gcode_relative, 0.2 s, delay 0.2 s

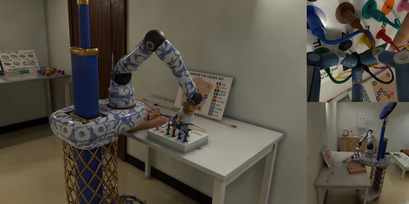R 252 -271 84, 29 51 -81, 41 70 58, 8, tips 0 -10 130, 12 6 133, -12 5 133. Base. Camera -837 -1101 614, 69 66 -28, 70 -72 3

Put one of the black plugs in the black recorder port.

G91 G1 X2.0 Y1.1 Z-4.6 A0.0 B0.0 C0.0 S0.0
